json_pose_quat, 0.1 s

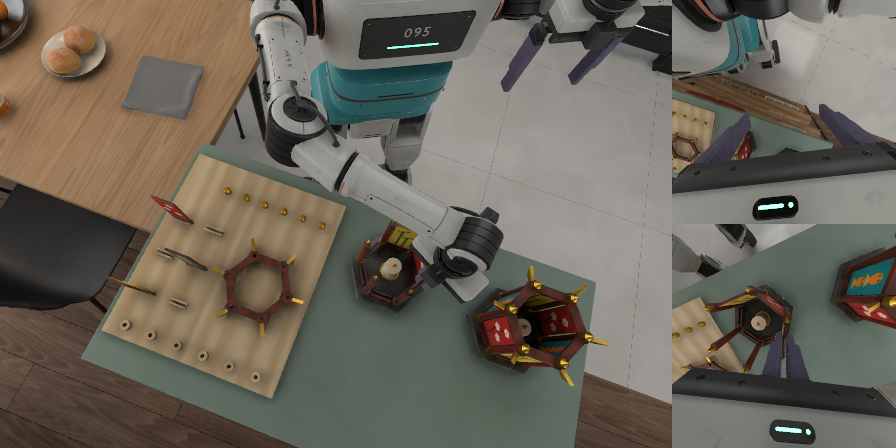R 557 -21 1007, -1 0 -100, 86 51 0, 8. L 241 236 1183, 0 0 -100, 0 100 0, 128. Base. Camera 674 -260 1772, -32 10 -94, 16 99 5
{"right": {"position": [0.557, -0.021, 1.007], "rotation": [0.003, -0.493, -0.870, 0.000], "gripper": 0.008}, "left": {"position": [0.241, 0.236, 1.183], "rotation": [0.000, 0.000, -1.000, 0.000], "gripper": 0.128}, "base": [0.000, 0.000, 0.000]}

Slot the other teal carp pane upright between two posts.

{"right": {"position": [0.557, -0.021, 1.021], "rotation": [0.003, -0.496, -0.868, 0.000], "gripper": 0.009}, "left": {"position": [0.242, 0.236, 1.183]}}
